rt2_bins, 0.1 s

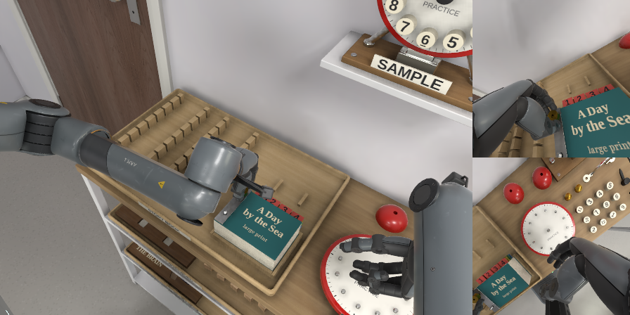R 534 -314 168, -28 81 -52, 16 -50 -85, 45, tips 17 16 123, 26 78 125, 6 78 124, -13 40 66. L 550 -53 104, 0 0 -100, -93 -38 0, 18, tips 17 -30 123, 25 -64 124, 6 -65 125, -13 -41 66. Base. Camera 193 -340 727, 50 43 -75, 67 -74 2

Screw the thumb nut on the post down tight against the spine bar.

0 128 128 128 128 128 128 135 128 128 128 128 128 128 128 128 128 128 128 128 128 128 128 128 128 118 249 128 127 128 128 129 128 128 129 128 128 128 127 128 128 128
